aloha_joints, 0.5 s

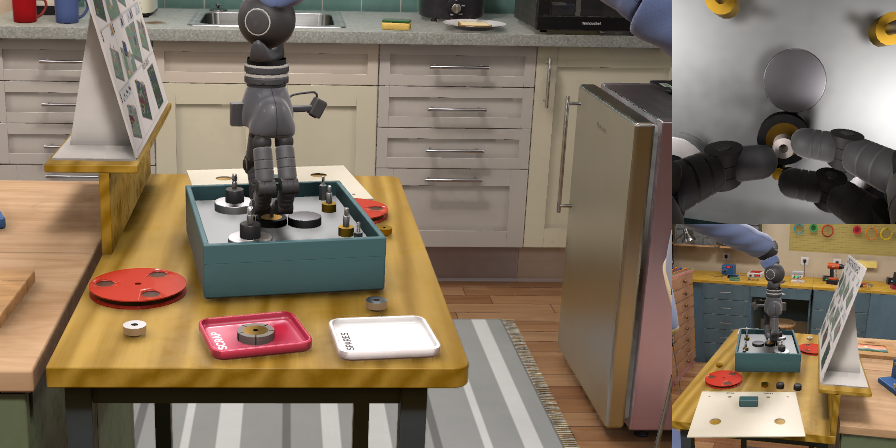R joints 122 19 -117 105 -67 24 56, 726 -11 77, 0 0 -100, -48 88 0, 4, tips 0 -16 159, 15 14 161, -15 7 158. Torso joints 549. Base. Camera 355 1443 512, 18 -94 -29, -98 -19 2
[2.123, 0.330, -2.034, 1.840, -1.175, 0.423, 0.973, 0.03, 0.000, -0.016, 0.159, 0.015, 0.014, 0.161, -0.015, 0.007, 0.158, 0.549, 0.000, 0.000, 0.000]

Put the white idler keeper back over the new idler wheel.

[2.110, 0.330, -2.037, 1.843, -1.170, 0.408, 0.977, 0.00, 0.000, -0.012, 0.157, 0.015, 0.008, 0.158, -0.015, 0.007, 0.158, 0.549, 0.000, 0.000, 0.000]
